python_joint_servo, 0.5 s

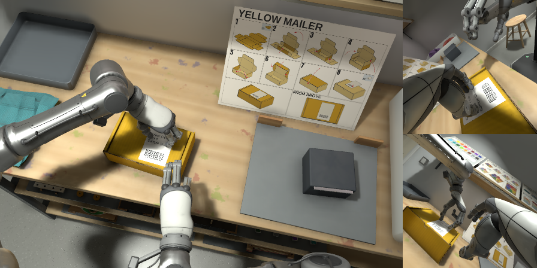R joints 31 11 -93 115 -53 -98 82, 415 104 150, 68 12 -72, 70 15 69, 74, tips 11 5 134, 26 96 135, 7 96 135, -11 44 71. L joints 36 50 -41 109 88 -71 -45, 551 185 87, 0 0 -100, 8 100 0, 39, tips 14 -23 134, 25 -78 135, 7 -78 135, -11 -44 72. Torso joints 799. Base. Camera 166 0 969, 43 8 -90, 22 -98 2
right.servo_j([0.543, 0.197, -1.625, 2.004, -0.927, -1.718, 1.433])
right.gripper.move(0.074)
right.move_thumb(0.011, 0.005, 0.134)
right.move_index(0.026, 0.096, 0.135)
right.move_middle(0.007, 0.096, 0.135)
right.move_ring(-0.011, 0.044, 0.071)
left.servo_j([0.631, 0.880, -0.710, 1.907, 1.533, -1.248, -0.787])
left.gripper.move(0.039)
left.move_thumb(0.014, -0.023, 0.134)
left.move_index(0.025, -0.078, 0.135)
left.move_middle(0.007, -0.078, 0.135)
left.move_ring(-0.011, -0.044, 0.072)
torso.move(0.799)
base.move(0.000, 0.000, 0.000)

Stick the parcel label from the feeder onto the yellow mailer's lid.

right.servo_j([0.536, 0.291, -1.620, 2.177, -0.869, -1.704, 1.366])
right.gripper.move(0.075)
left.servo_j([0.614, 0.869, -0.722, 1.892, 1.516, -1.234, -0.806])
left.gripper.move(0.038)
left.move_ring(-0.011, -0.043, 0.072)
